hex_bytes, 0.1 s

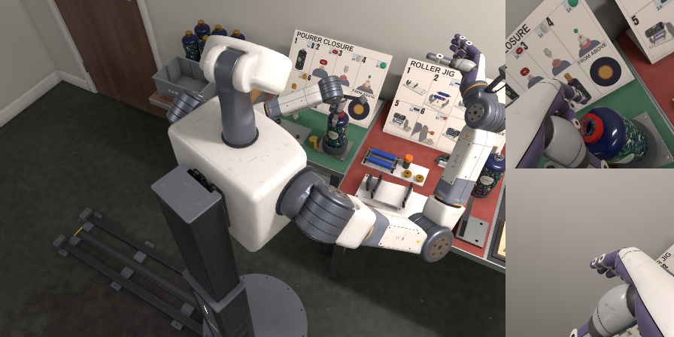R 449 620 867, -63 -13 77, 77 5 64, 96, tips 15 -12 123, 21 106 124, 4 106 125, -13 107 122, -28 104 102. L 253 1029 1068, 0 100 0, -43 0 -90, 66, tips 14 8 124, 14 -101 125, 6 -43 73, -10 -41 64, -21 -40 56. Base. Camera 2012, -5 78 63, 100 6 0

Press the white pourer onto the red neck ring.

800800800800800800000800800800800800800800800800800800800800800800800800800800800800439800800800800800800800800800800800800800800800800800800
